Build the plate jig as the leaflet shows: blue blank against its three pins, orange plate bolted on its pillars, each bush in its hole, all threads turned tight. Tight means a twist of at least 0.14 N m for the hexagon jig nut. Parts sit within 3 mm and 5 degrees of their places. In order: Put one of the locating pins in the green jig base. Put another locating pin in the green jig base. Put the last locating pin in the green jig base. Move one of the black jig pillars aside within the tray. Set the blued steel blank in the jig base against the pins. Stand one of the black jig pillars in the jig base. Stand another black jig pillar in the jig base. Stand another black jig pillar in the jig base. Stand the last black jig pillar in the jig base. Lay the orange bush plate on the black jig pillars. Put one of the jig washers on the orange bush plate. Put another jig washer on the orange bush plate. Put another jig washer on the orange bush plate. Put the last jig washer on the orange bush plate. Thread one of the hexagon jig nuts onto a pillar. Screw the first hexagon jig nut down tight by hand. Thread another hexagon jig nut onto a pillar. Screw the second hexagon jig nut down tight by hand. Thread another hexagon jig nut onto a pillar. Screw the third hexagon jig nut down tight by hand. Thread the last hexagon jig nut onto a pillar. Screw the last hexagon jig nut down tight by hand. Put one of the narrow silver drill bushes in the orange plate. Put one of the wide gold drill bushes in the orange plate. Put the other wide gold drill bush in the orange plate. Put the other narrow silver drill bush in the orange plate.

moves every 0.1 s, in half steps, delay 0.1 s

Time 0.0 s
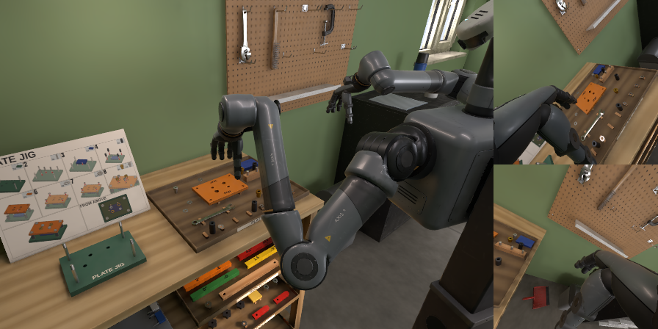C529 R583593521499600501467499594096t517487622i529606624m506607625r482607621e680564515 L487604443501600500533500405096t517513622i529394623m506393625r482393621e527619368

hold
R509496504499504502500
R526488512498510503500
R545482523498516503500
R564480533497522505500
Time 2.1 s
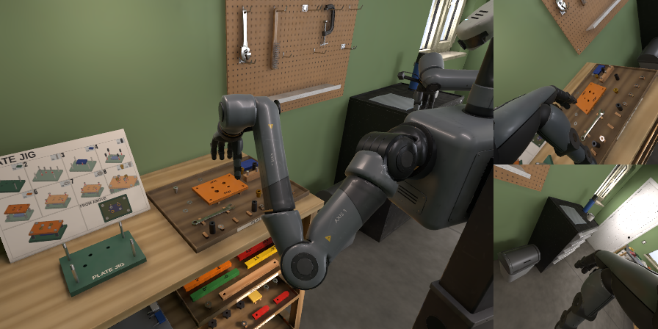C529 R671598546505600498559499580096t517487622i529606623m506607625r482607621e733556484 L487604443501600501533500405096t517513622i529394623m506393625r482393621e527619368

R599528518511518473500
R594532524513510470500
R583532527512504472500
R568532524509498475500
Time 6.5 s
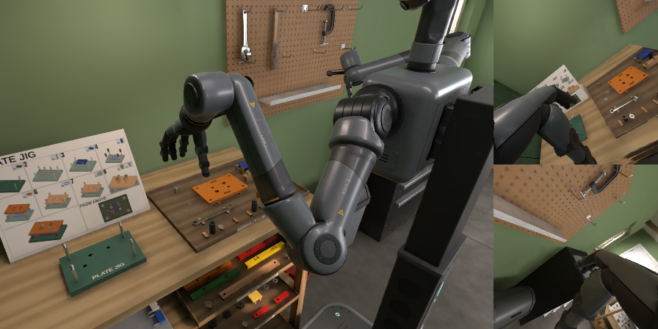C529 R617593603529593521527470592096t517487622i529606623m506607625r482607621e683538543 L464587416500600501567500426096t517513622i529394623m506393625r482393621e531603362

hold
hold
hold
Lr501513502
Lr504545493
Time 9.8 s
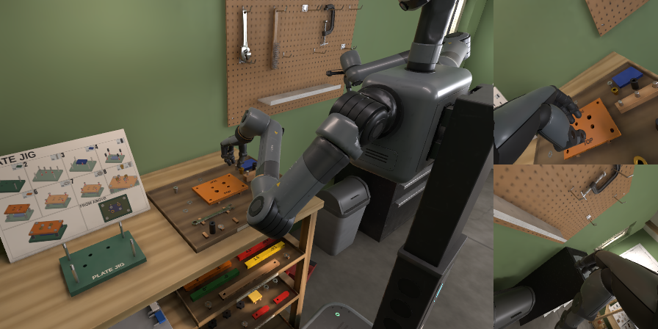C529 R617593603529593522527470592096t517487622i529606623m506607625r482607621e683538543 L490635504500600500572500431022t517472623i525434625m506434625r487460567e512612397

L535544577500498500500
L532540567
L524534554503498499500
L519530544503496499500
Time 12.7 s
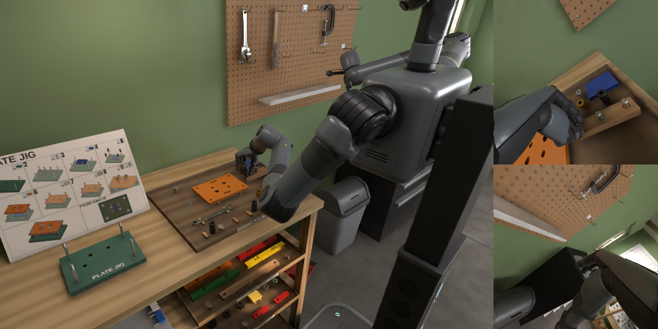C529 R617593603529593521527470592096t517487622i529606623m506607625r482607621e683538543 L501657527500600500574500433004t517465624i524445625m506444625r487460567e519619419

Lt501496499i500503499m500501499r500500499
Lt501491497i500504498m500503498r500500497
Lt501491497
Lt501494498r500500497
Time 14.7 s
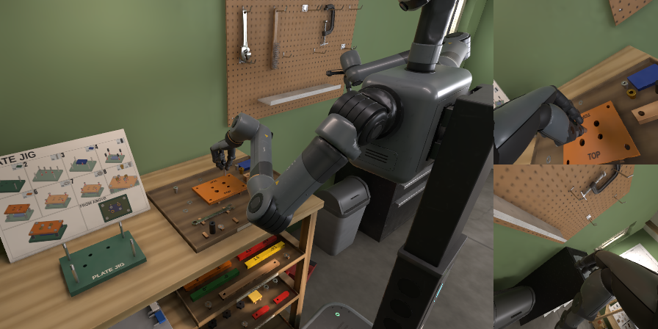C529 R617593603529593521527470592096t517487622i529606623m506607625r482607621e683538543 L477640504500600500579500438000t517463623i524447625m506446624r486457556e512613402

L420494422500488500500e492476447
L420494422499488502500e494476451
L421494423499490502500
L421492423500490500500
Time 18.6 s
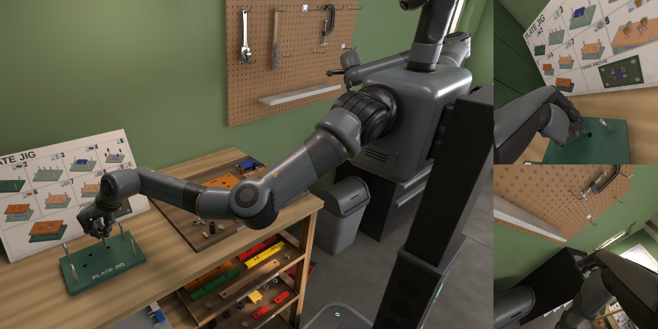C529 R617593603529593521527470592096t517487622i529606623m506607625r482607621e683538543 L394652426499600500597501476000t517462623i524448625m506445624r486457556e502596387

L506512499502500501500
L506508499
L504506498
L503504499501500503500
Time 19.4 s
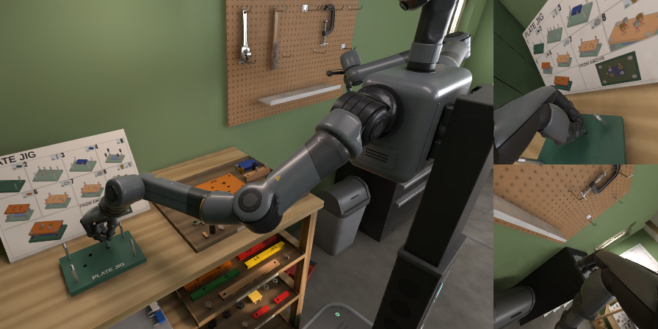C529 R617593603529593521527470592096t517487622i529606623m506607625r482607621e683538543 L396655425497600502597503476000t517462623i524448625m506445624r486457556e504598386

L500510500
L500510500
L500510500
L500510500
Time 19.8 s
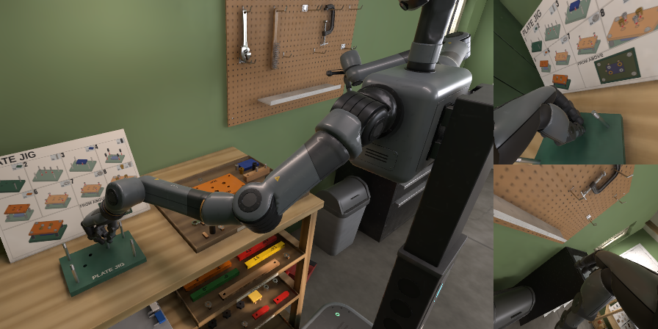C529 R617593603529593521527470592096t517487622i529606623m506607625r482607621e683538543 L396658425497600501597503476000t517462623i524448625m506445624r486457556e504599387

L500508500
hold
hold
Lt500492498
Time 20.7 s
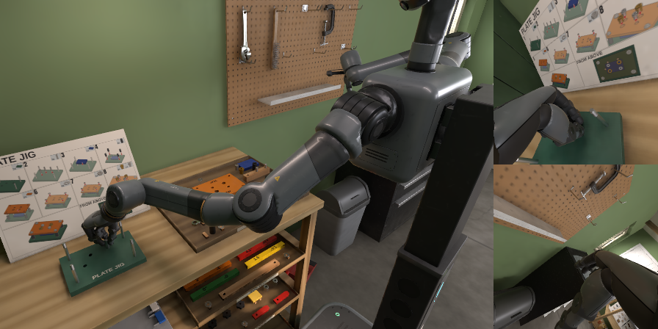C529 R617593603529593521527470592096t517487622i529606623m506607625r482607621e683538543 L396659425497600501597503476002t516464624i524447625m506444625r486457556e504599387

Lt500504500i501494500m500495500
Lt500510500i501486500m500490500r500501505
Lt500507500i501490500m500492500r500503506
Lt501503500r500502507
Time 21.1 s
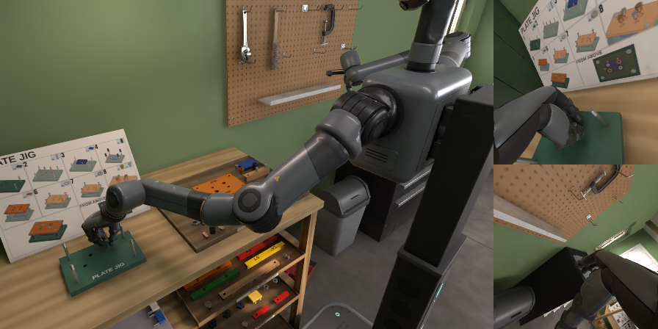C529 R617593603529593521527470592096t517487622i529606623m506607625r482607621e683538543 L396659425497600501597503476014t516469624i525440625m506438624r487458557e504599387

Lm500499500r500501505
Lr500500504
hold
hold
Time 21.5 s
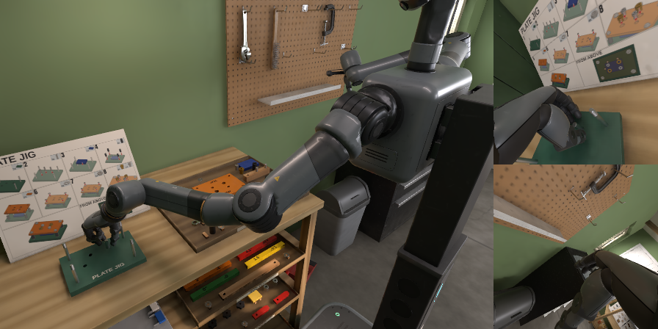C529 R617593603529593521527470592096t517487622i529606623m506607625r482607621e683538543 L396659425497600501597503476022t517472624i525434625m506434624r487460565e504599387

L500480500
L502460501
L508438506
L517428514e502482468
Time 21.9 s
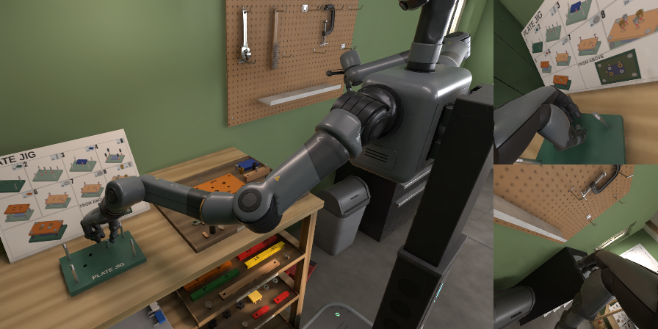C529 R617593603529593521527470592096t517487622i529606623m506607625r482607621e683538543 L396655426497600502597503476022t517472624i525434625m506434624r487460566e504598386

L539436536500502500500e508488467
L560456557499506497500
L573478570499506497500
L577494575498506499500
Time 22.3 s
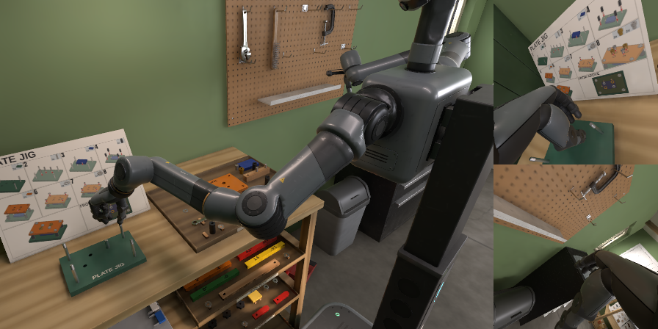C529 R617592603529593521527470592096t517487622i529606623m506607625r482607621e683538543 L404643433497600502597503474022t517472624i525434625m506434624r487460566e506596379

L579504577500508500500
L579506577501508498500
L580508575499508497500
L579508577499508497500
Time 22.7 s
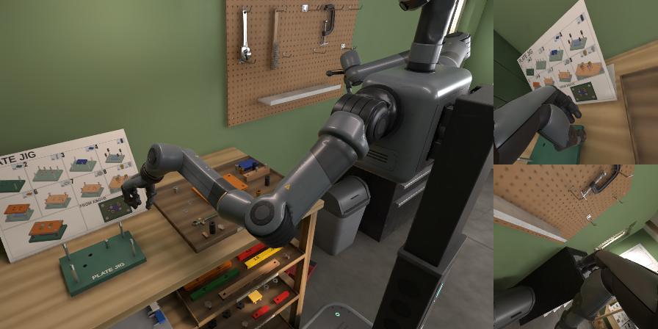C529 R617593603529593521527470592096t517487622i529606623m506607625r482607621e683538543 L421642449497600502595503469022t517472624i525434625m506434624r487460566e511601378

L577506575500506500500
L577506575500506500500
L579506577499508497500e504518522
L579506577499508497500
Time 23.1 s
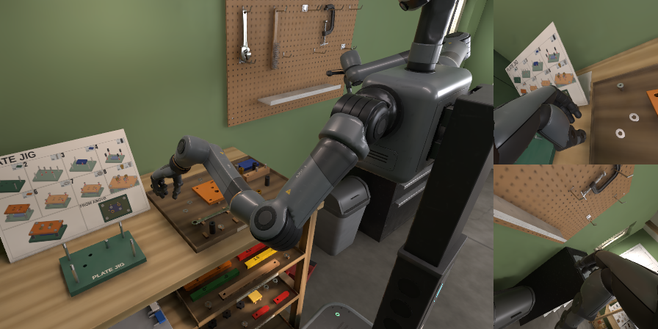C529 R617593603529593521527470592096t517487622i529606623m506607625r482607621e683538543 L438643465498600501594503465022t517472624i525434625m506434624r487460566e514607382

L577506575500506500500
L579506577500506500500
L579506577499508497500
L579506577499508497500
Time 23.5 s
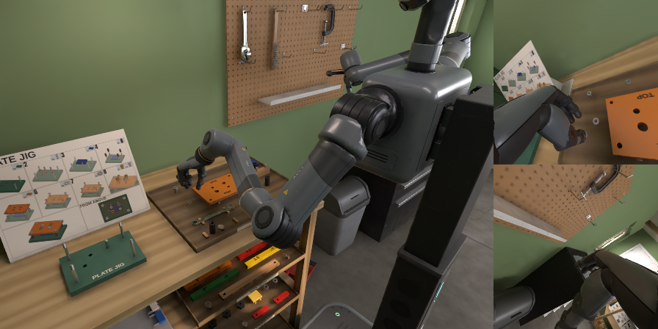C529 R617593603529593521527470592096t517487622i529606623m506607625r482607621e683538543 L455645481498600501592502460022t517472624i525434625m506434624r487460566e515611389

L577506575500506500500
L578508574500506500500e503516550
L578508574499508497500
L577506575499508497500
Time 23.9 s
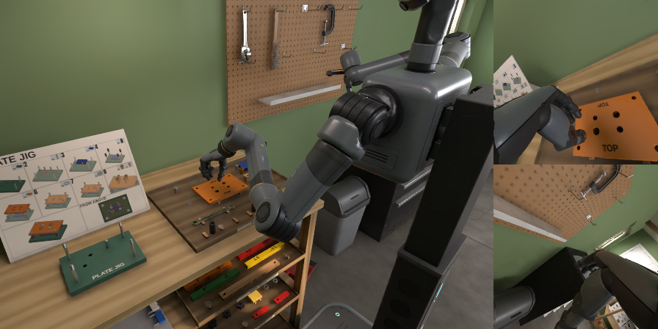C529 R617593603529593521527470592096t517487622i529606623m506607625r482607621e683538543 L472646498499600501590502456022t517472624i525434625m506434624r487460566e517616399

L579506577501508498500
L579506577500506500500
L580506578500506500500
L577506575500508500500
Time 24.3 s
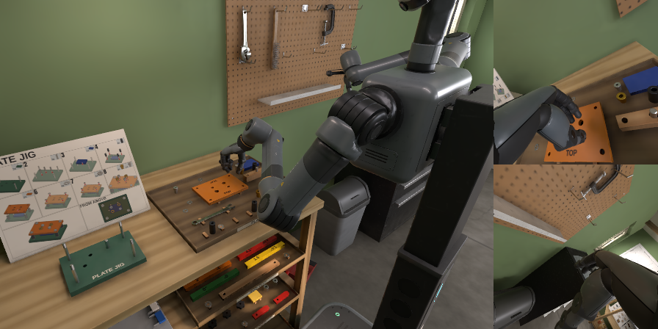C529 R617593603529593522527470592096t517487622i529606623m506607625r482607621e683538543 L489647514499600501587501451022t517472624i525434625m506434624r487460566e519619412

L568506567501508498500e512500558
L559506556499506497500
L548508544499506497500
L539508536500508500500
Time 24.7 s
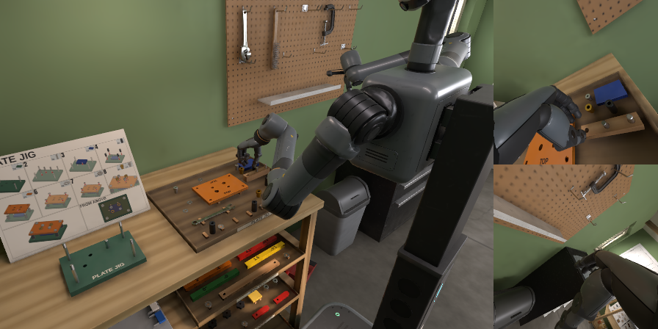C529 R617593603529593521527470592096t517487622i529606623m506607625r482607621e683538543 L504648528500600500584500446022t517472624i525434625m506434624r487460566e522620425

L527510525500508500500
L518512517501506498500
L509512508501504498500
L502510504
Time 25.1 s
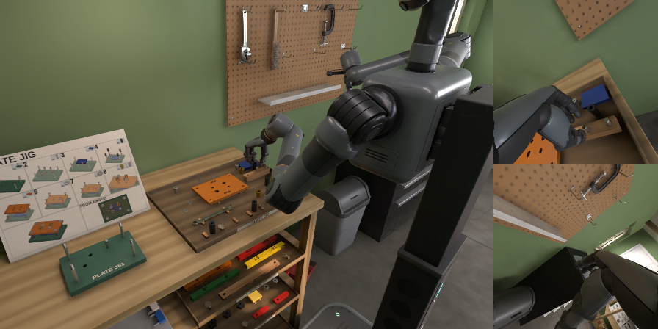C529 R617593603529593521527470592096t517487622i529606623m506607625r482607621e683538543 L511651534500600500582500442022t517472624i525434625m506434624r487460566e525620430

L500508500
hold
L498502499
L498502499
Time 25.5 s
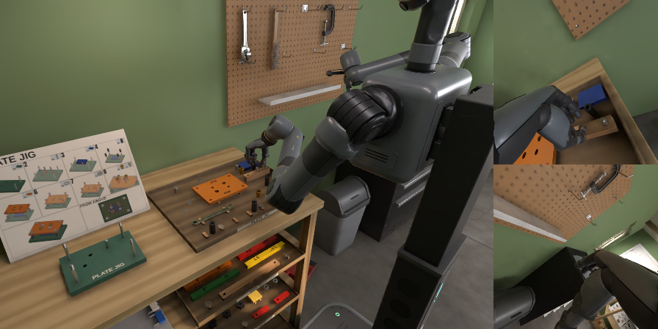C529 R617593603529593521527470592096t517487622i529606623m506607625r482607621e683538543 L511652534501600500581500441022t517472624i525434625m506434624r487460566e525620430

hold
hold
hold
L500506500
L500514500
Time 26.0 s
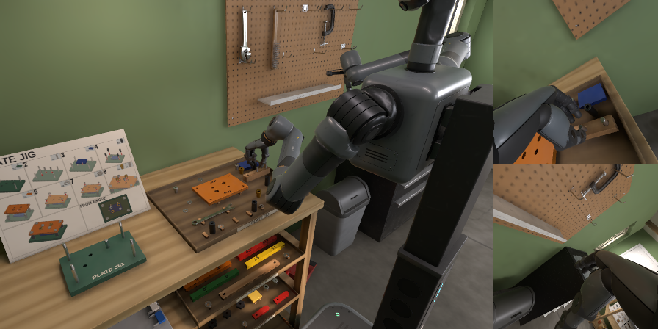C529 R617593603529593521527470592096t517487622i529606623m506607625r482607621e683538543 L511652534501600500581500441022t517472624i525434625m506434624r487460566e525620430

L500518500
L500518500
L500514500502502501500
L500510500
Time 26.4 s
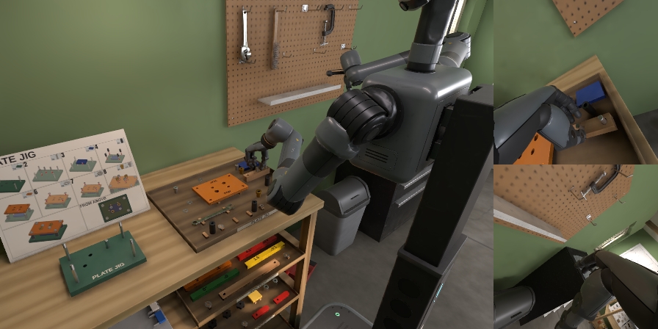C529 R617593603529593521527470592096t517487622i529606623m506607625r482607621e683538543 L511656534501600500581500441022t517472624i525434625m506434624r487460566e525620430

hold
hold
Lt500497500i500503500m500503500
Lt500495500i499505500m500505500
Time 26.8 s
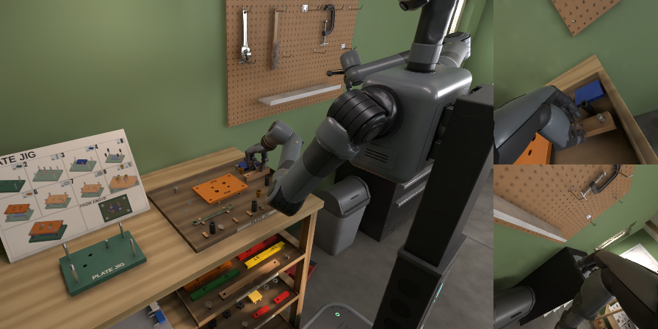C529 R617593603529593521527470592096t517487622i529606623m506607625r482607621e683538543 L511657535500600501581500441022t517472624i525434625m506434624r487460566e526620429

Lt500495500i499506500m500505500
Lt500495500i499506500m500505500
Lt500496500i499506500m500505500
Lt500496500i499506500m500505500
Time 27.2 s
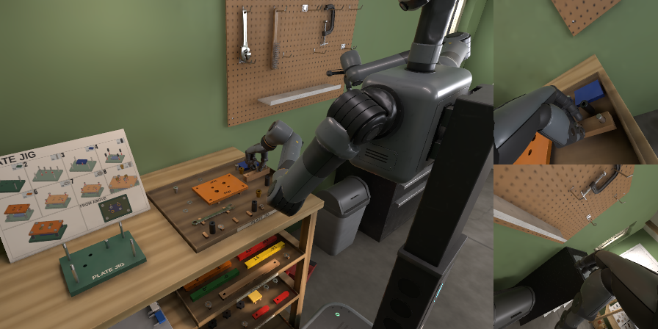C529 R617593603529593521527470592096t517487622i529606623m506607625r482607621e683538543 L511657535500600501581500441011t517467624i525440625m506439625r487460566e526620429

Lt500495500i499506500m500505500
Lt500495500m500505500
Lt500498499i500503499m500501499
Lt500494497i500504498m500502498r500500499
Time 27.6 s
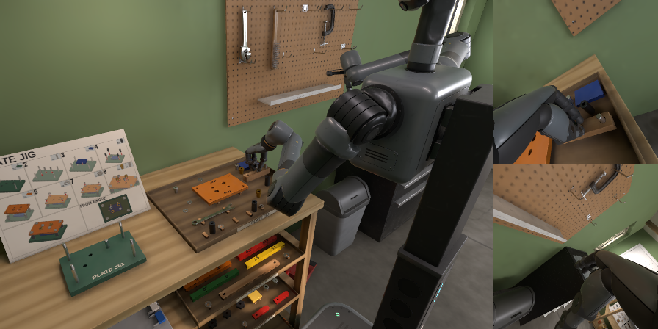C529 R617593603529593521527470592096t517487622i529606623m506607625r482607621e683538543 L511657535500600501581500441002t517464624i524446626m506444625r487460566e526620429

Lt501490496i500505497m500504497r500500497
Lt501489496
Lt501490497i500504499m500505498r500500497
Lr500500497
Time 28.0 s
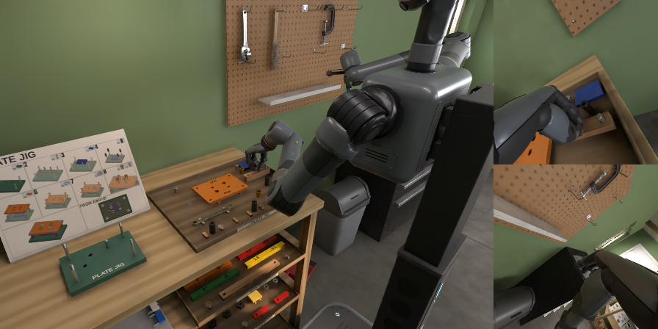C529 R617593603529593521527470592096t517487622i529606623m506607625r482607621e683538543 L511657535500600501581500441000t517462623i524448624m506444624r487460564e526620429

Lr500500497
Lt501491497r500500497
hold
L498498499r500499497
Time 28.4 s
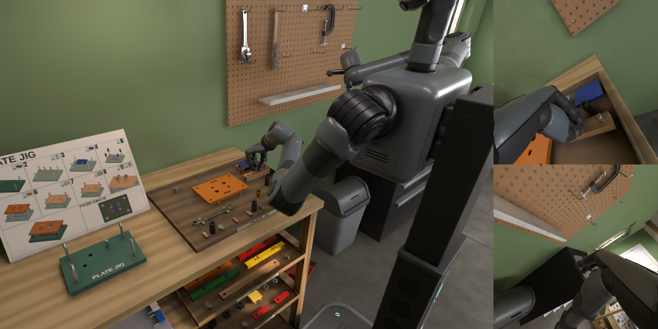C529 R617593603529593521527470592096t517487622i529606623m506607625r482607621e683538543 L511657535500600501581500441000t517462623i524448625m506444624r487460560e526620429

L499488497
L499472497
L498456496r500499499
L491444492e483490503
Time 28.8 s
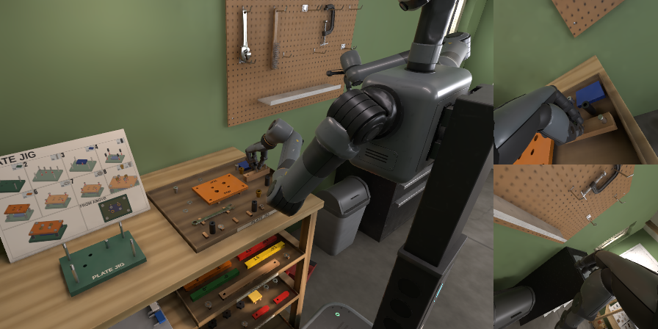C529 R617593603529593521527470592096t517487622i529606623m506607625r482607621e683538543 L511654534500600501581500441000t517462623i524448625m506444625r487459557e525620429

L474446473
L456454454
L440468436497496501500
L429480426497494501500
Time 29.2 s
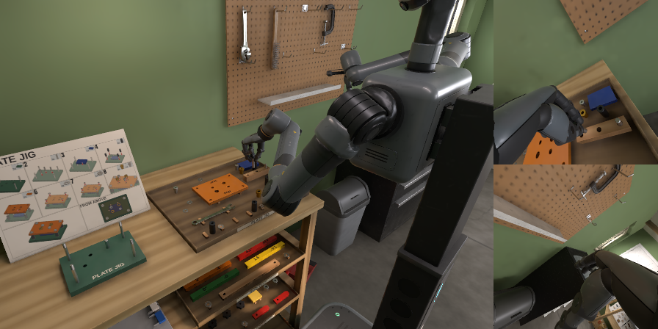C529 R618593603529593521527470592096t517487622i529606623m506607625r482607621e683538543 L506644529500600501581501441000t517462623i524448625m506444625r487458557e521619426

L423488420500492500500e481494432
L425492421500492500500e483490428
L425494421500492500500e488490432
L425494421500492500500e490488436
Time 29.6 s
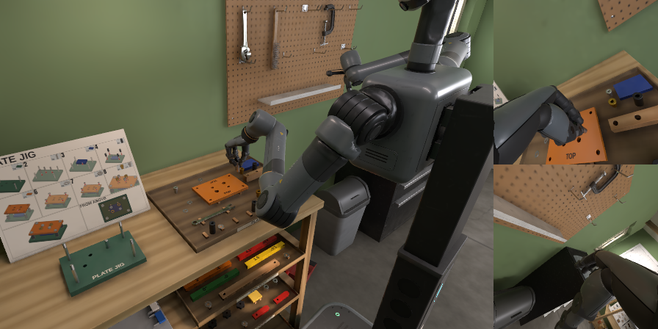C529 R617593603529593521527470592096t517487622i529606623m506607625r482607621e683538543 L490640513500600500584500445000t517462623i524448625m506444625r487458557e517618411

L425494421499490502500e492486437
L425494421499490502500
L423494420497492501500
L425494421500492500500m500506497r500499500
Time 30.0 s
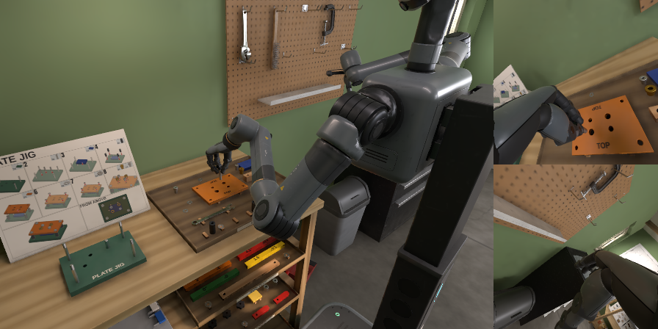C529 R617593603529593521527470592096t517487622i529606623m506607625r482607621e683538543 L473640496500600500587500451000t517462623i524448625m506444625r487458557e516615398

L425494421500492500500
L425494421499492502500
L425494421499490502500e496476456
L425496421500490500500
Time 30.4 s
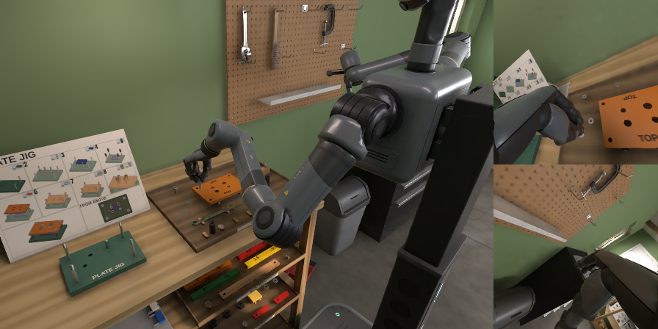C529 R617593603529593521527470592096t517487622i529606623m506607625r482607621e683538543 L457638479500600500590500456000t517462623i524448625m506444624r486457557e516611388

L425494421500492500500
L425494421499492502500
L425494421499492502500
L425494421500492500500
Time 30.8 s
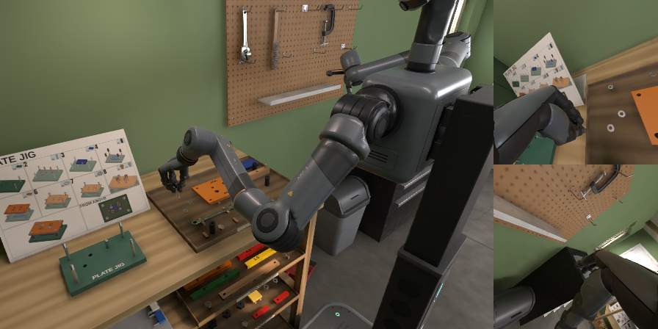C529 R617593603529593521527470592096t517487622i529606623m506607625r482607621e683538543 L440638462500600500592500462000t517462623i524448625m506444624r486457557e515606380

L425494421500490500500
L425494421499490502500
L425494421499492502500
L424492423500492500500e481474492
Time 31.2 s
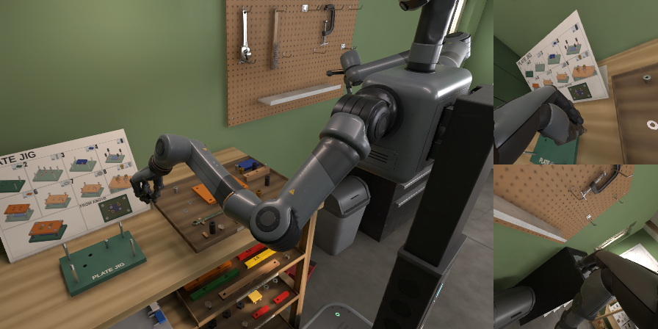C529 R617593603529593521527470592096t517487622i529606623m506607625r482607621e683538543 L424637445500600499595500468000t517462623i524448625m506444624r486457557e513602377

L424492423502492501500e478472497
L425494421499490502500e476474503
L425496421499490502500
L427496422499492502500
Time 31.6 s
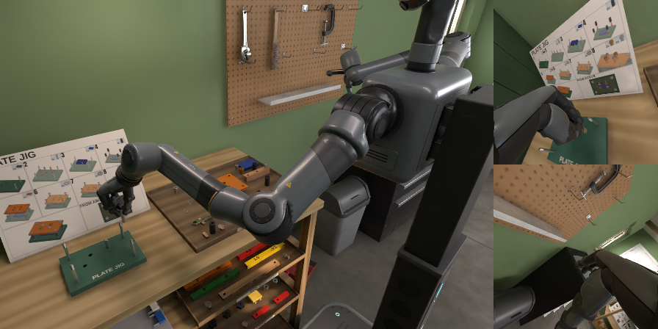C529 R617592603529593522527470592096t517487622i529606623m506607625r482607621e683538543 L407635428500600499597500474000t517462623i524448625m506444624r486457557e508597377

L426504424500492500500
L429516426500492500500
L443534441499492502500
L460550459499490502500
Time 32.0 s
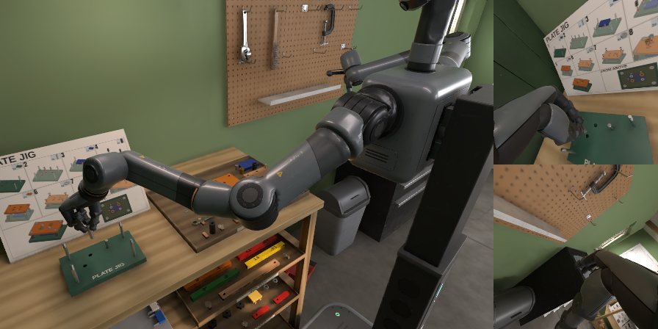C529 R617593603529593521527470592096t517487622i529606623m506607625r482607621e683538543 L391637412501600500598499480000t517462623i524448625m506444624r486457557e501591382

L479556481499490502500
L493550496499492502500
L500540500
L502532501
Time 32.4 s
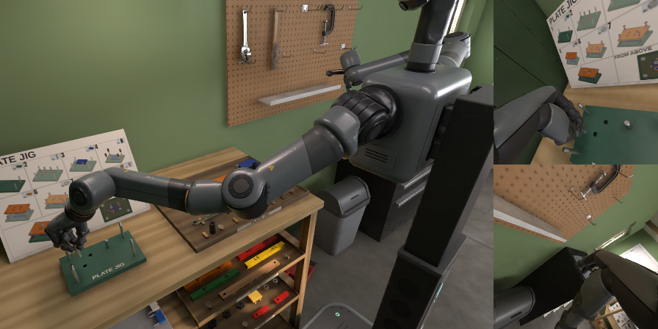C529 R617593603529593521527470592096t517487622i529606623m506607625r482607621e683538543 L385647406500600499599499486000t517462623i524448625m506444624r486457557e498591389

L502522501
L502514501
L500508500
L500504500
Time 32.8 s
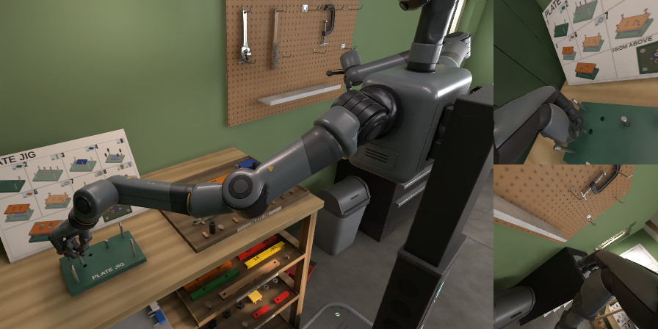C529 R617593603529593521527470592096t517487622i529606623m506607625r482607621e683538543 L386652406500600499599500487000t517462623i524448625m506444624r486457557e498593391

hold
L500500500
hold
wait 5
L502502501502500501500
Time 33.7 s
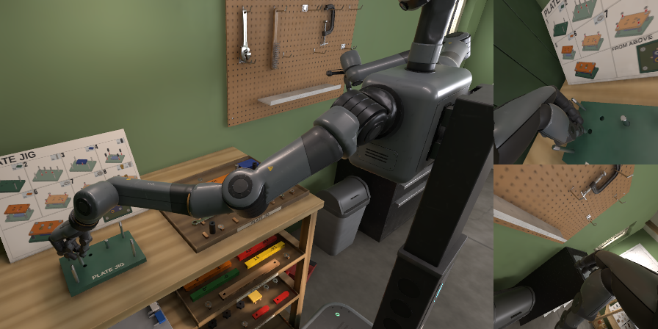C529 R617593603529593521527470592096t517487622i529606623m506607625r482607621e683538543 L386653406500600499599500487000t517462623i524448625m506444624r486457557e498593391

L503504502
L504506505502500501500
L504506505502500504500
L505506503
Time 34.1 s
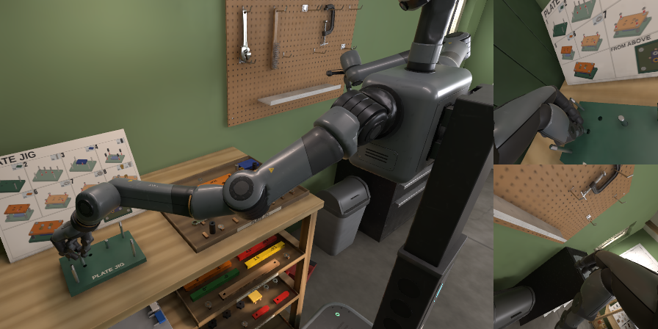C529 R617593603529593521527470592096t517487622i529606623m506607625r482607621e683538543 L386654407499600500599501487000t517462623i524448625m506444624r486457557e498594391

L503504502502500504500
L502502501
L501506498
L500510500
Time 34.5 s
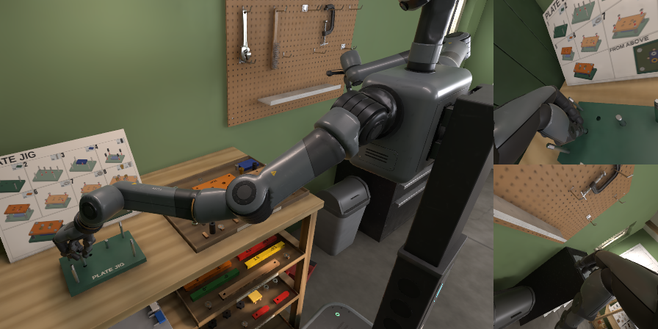C529 R617593603529593521527470592096t517487622i529606623m506607625r482607621e683538543 L387655407497600501599503487000t517462623i524448625m506444624r486457557e500595389

L499512502
L500512500
L500510500
L500510500
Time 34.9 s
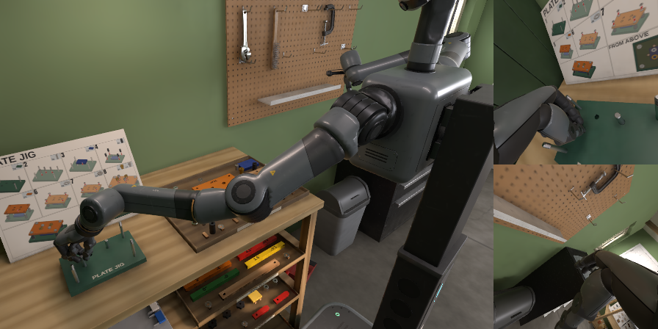C529 R617593603529593521527470592096t517487622i529606623m506607625r482607621e683538543 L387657407497600501599503487000t517462623i524448625m506444624r486457557e500595391

L500508500
L500506500
hold
hold
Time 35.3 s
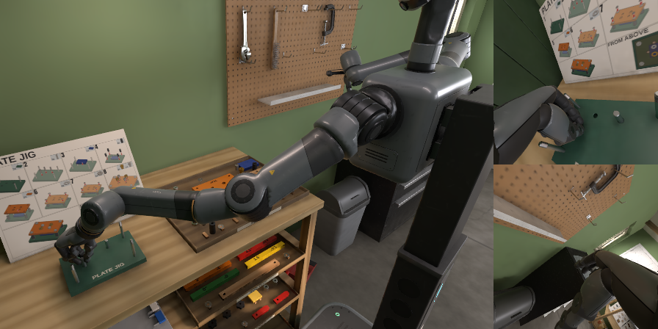C529 R617593603529593521527470592096t517487622i529606623m506607625r482607621e683538543 L386659408497600501599503487000t517462623i524448625m506444624r486457557e500596392

Lt501494498i500502499m500505497
Lt500498499i500501499m500502499
Lt500501500i500499500m500499500
Lt500501500m500498500
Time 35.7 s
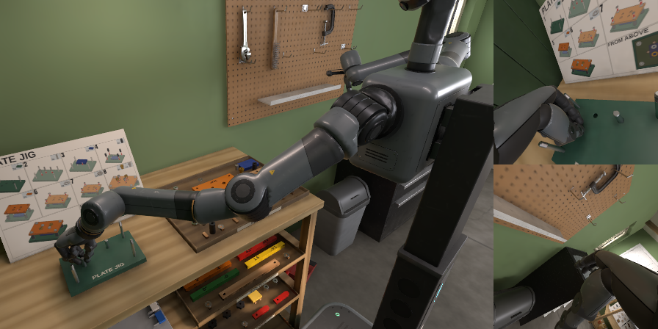C529 R617593603529593521527470592096t517487622i529606623m506607625r482607621e683538543 L386659408497600501599503487000t517463623i524448624m506444624r486457557e500596392

Lt500501500i500498500m500498500
Lt500502500i500497500m500498500
Lt500506500i501492500m500494500r500501501
Lt500509500i501487500m500491500r500501505
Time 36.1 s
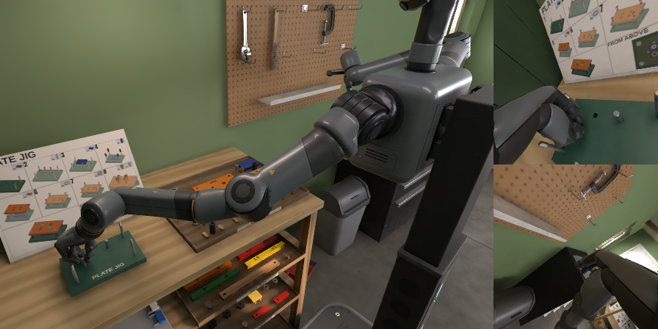C529 R617593603529593521527470592096t517487622i529606623m506607625r482607621e683538543 L386659408497600501599503487006t517465623i524445624m506441624r486457557e500596392

Lt500506500i501490500m500494500r500503507
Lr500502507
Lr500501505
hold
